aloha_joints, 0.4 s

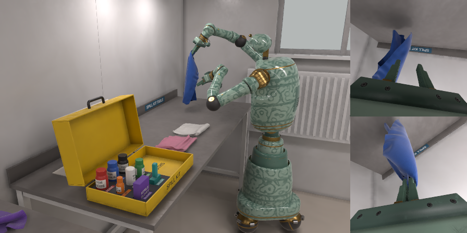R joints 141 3 -104 56 -107 98 42, 622 -20 451, 59 1 -81, 28 94 21, 3. L joints 64 33 -45 137 71 -119 -90, 509 106 244, 80 -26 -54, 31 95 0, 43. Torso joints 289. Base. Camera -260 2138 667, 41 -86 -30, -90 -43 -1
[1.116, 0.572, -0.785, 2.385, 1.235, -2.074, -1.565, 0.39, 2.464, 0.047, -1.821, 0.977, -1.865, 1.705, 0.738, 0.03, 0.289, 0.000, 0.000, 0.000]

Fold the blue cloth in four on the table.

[1.043, 0.542, -0.850, 2.264, 1.052, -1.930, -1.670, 0.42, 2.464, 0.047, -1.821, 0.977, -1.866, 1.704, 0.739, 0.05, 0.289, 0.000, 0.000, 0.000]
